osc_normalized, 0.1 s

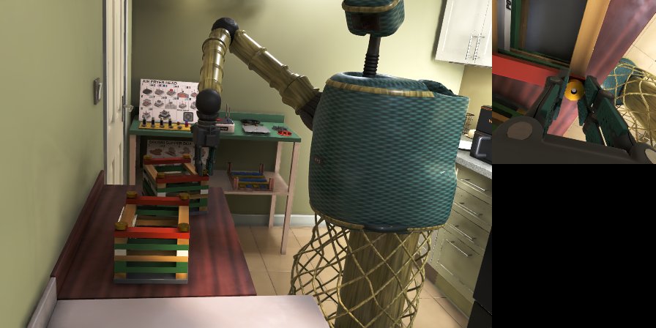R 527 -198 167, 0 0 -100, -100 0 0, 24. Base. Camera 990 1166 626, -40 -87 -29, -92 39 9

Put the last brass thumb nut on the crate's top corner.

[0.000, 0.000, 0.000, 0.001, -0.001, -0.053, 1.00, 0.000, 0.000, 0.000]
